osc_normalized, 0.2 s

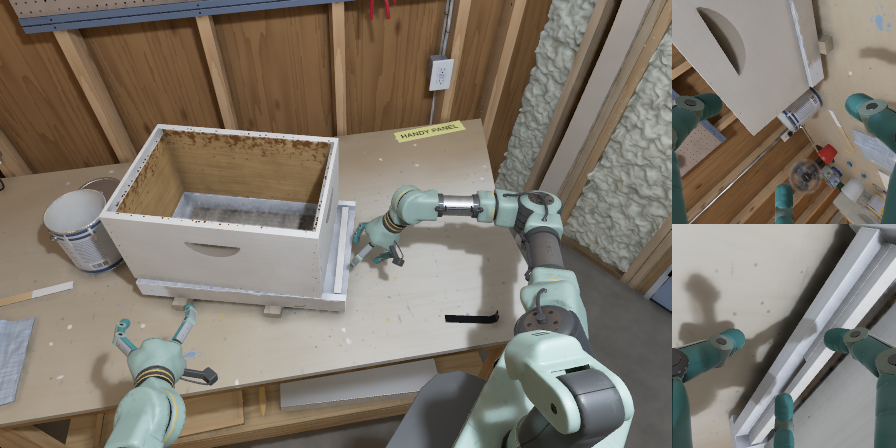R 526 -388 89, 42 22 -88, 77 43 48, 75, tips 0 -45 147, 39 23 147, -39 22 147. L 640 127 314, 73 -49 -48, -35 33 -88, 113, tips 0 64 146, 56 -32 146, -56 -32 146. Camera 110 250 1080, 41 -52 -75, -81 -59 -3

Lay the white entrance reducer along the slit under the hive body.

[0.076, -0.058, -0.080, 0.008, 0.001, -0.001, -0.05, 0.000, 0.000, 0.000, 0.000, 0.000, 0.000, 0.000, 0.000, 0.000, 0.000, 0.000, 0.000, 0.000, 0.000, 0.000, -0.58, 0.000, 0.000, 0.000, 0.000, 0.000, 0.000, 0.000, 0.000, 0.000]
